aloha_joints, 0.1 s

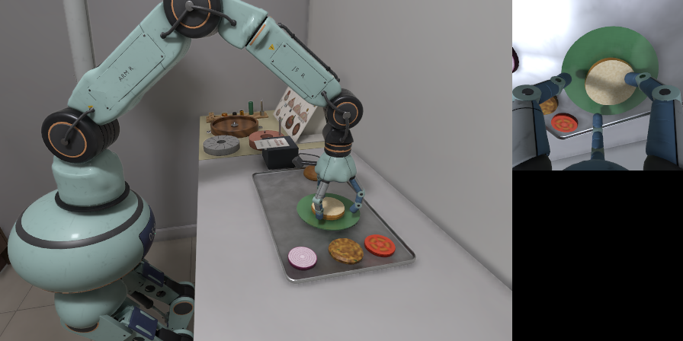R joints 12 37 85 2 49 -49, 541 -112 896, 0 0 -100, 81 58 0, 89, tips 0 -51 147, 45 27 147, -46 26 147. Torso joints 265. Base. Camera 270 -672 1325, 13 87 -47, 99 -16 -4
[0.201, 0.651, 1.488, 0.043, 0.857, -0.848, 0.62, 0.000, -0.051, 0.147, 0.045, 0.027, 0.147, -0.046, 0.026, 0.147, 0.265, 0.000, 0.000, 0.000]

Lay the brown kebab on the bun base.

[0.273, 0.656, 1.463, 0.055, 0.881, -0.917, 0.59, 0.000, -0.050, 0.147, 0.043, 0.026, 0.147, -0.044, 0.026, 0.147, 0.265, 0.000, 0.000, 0.000]
